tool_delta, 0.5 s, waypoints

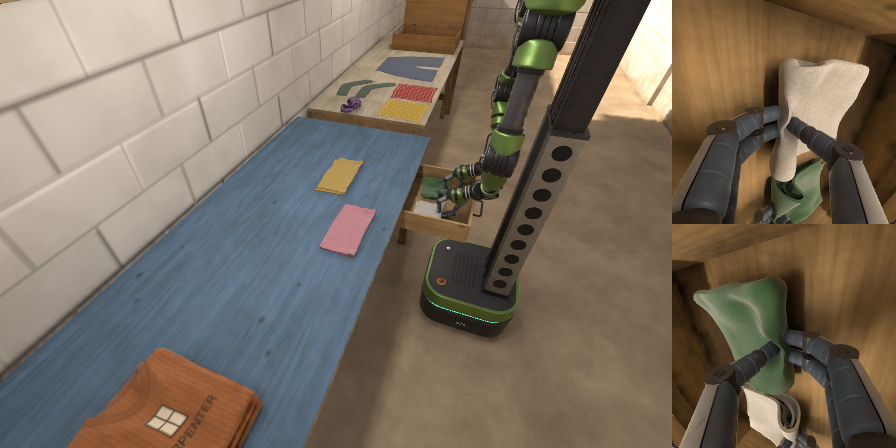R 542 1024 1397, -42 89 17, 82 46 -34, 4, tips 0 -13 144, 12 9 145, -12 8 145. L 471 1024 1221, -42 89 17, -83 -45 33, 5, tips 0 11 143, 12 -11 146, -12 -11 145. Base. Camera 1725, -1 67 75, 100 2 0

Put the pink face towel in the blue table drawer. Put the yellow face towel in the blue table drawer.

R500485449494500501541t500480501i500521502m500522501 L500515449505500500540t500521502i500481501m500481501
